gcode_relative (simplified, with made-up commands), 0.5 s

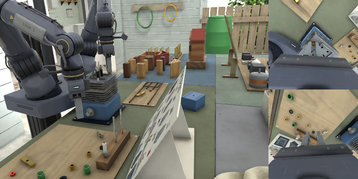R 445 -318 153, 0 0 -100, -72 69 0, 25. L 337 26 205, 0 0 -100, 68 -73 0, 12. Base. Camera 926 -806 462, -45 82 -34, 88 47 -5

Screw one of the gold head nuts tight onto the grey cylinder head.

T2 G91 G1 X0.0 Y0.0 Z-0.3 A-0.1 B0.0 C-57.8 S0.3
